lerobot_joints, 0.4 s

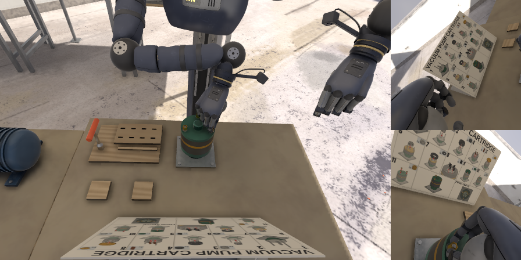R joints 54 -6 -89 98 18 -113 106, 407 121 995, 3 1 -100, 96 -28 3, 1, tips 14 35 123, 16 58 125, 7 45 63, -10 43 56, -22 42 51. L joints 39 102 -44 126 93 -44 3, 418 371 1150, 1 -1 -100, -91 42 -1, 15, tips 17 -26 106, 17 -68 108, 7 -44 74, -10 -40 66, -21 -39 59. Torso joints 838. Base. Camera 865 144 1490, -65 -11 -75, -23 97 6
{"right_j1.pos": 54.5, "right_j2.pos": -5.7, "right_j3.pos": -88.6, "right_j4.pos": 98.0, "right_j5.pos": 17.5, "right_j6.pos": -112.9, "right_j7.pos": 106.1, "right_grip.pos": 1, "right_thumb_x.pos": 14.4, "right_thumb_y.pos": 35.1, "right_thumb_z.pos": 123.4, "right_index_x.pos": 15.9, "right_index_y.pos": 57.5, "right_index_z.pos": 125.3, "right_middle_x.pos": 6.8, "right_middle_y.pos": 44.9, "right_middle_z.pos": 62.8, "right_ring_x.pos": -10.5, "right_ring_y.pos": 42.5, "right_ring_z.pos": 55.6, "right_little_x.pos": -22.0, "right_little_y.pos": 42.1, "right_little_z.pos": 50.5, "left_j1.pos": 38.8, "left_j2.pos": 102.1, "left_j3.pos": -43.8, "left_j4.pos": 125.5, "left_j5.pos": 93.4, "left_j6.pos": -43.5, "left_j7.pos": 3.0, "left_grip.pos": 15, "left_thumb_x.pos": 17.4, "left_thumb_y.pos": -26.2, "left_thumb_z.pos": 106.1, "left_index_x.pos": 17.3, "left_index_y.pos": -67.7, "left_index_z.pos": 108.2, "left_middle_x.pos": 6.6, "left_middle_y.pos": -43.7, "left_middle_z.pos": 73.8, "left_ring_x.pos": -10.1, "left_ring_y.pos": -40.3, "left_ring_z.pos": 66.2, "left_little_x.pos": -21.1, "left_little_y.pos": -39.0, "left_little_z.pos": 59.4, "t1.pos": 838.2, "forward.pos": 0.0, "left.pos": 0.0, "turn_left.pos": 0.0}

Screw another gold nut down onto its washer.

{"right_j1.pos": 60.4, "right_j2.pos": -8.7, "right_j3.pos": -93.0, "right_j4.pos": 94.3, "right_j5.pos": 27.2, "right_j6.pos": -115.0, "right_j7.pos": 118.2, "right_grip.pos": 0, "right_thumb_x.pos": 17.4, "right_thumb_y.pos": 49.3, "right_thumb_z.pos": 118.5, "right_index_x.pos": 18.7, "right_index_y.pos": 41.9, "right_index_z.pos": 119.2, "right_middle_x.pos": 6.8, "right_middle_y.pos": 45.0, "right_middle_z.pos": 62.8, "right_ring_x.pos": -10.2, "right_ring_y.pos": 42.4, "right_ring_z.pos": 55.7, "right_little_x.pos": -21.6, "right_little_y.pos": 42.0, "right_little_z.pos": 50.5, "left_j1.pos": 38.8, "left_j2.pos": 102.3, "left_j3.pos": -43.8, "left_j4.pos": 125.5, "left_j5.pos": 93.5, "left_j6.pos": -43.4, "left_j7.pos": 2.9, "left_grip.pos": 16, "left_thumb_x.pos": 17.3, "left_thumb_y.pos": -25.5, "left_thumb_z.pos": 106.8, "left_index_x.pos": 17.3, "left_index_y.pos": -68.2, "left_index_z.pos": 108.1, "left_middle_x.pos": 6.6, "left_middle_y.pos": -43.8, "left_middle_z.pos": 73.7, "left_ring_x.pos": -10.1, "left_ring_y.pos": -39.5, "left_ring_z.pos": 66.0, "left_little_x.pos": -21.4, "left_little_y.pos": -39.4, "left_little_z.pos": 59.0, "t1.pos": 837.8, "forward.pos": 0.0, "left.pos": 0.0, "turn_left.pos": 0.0}
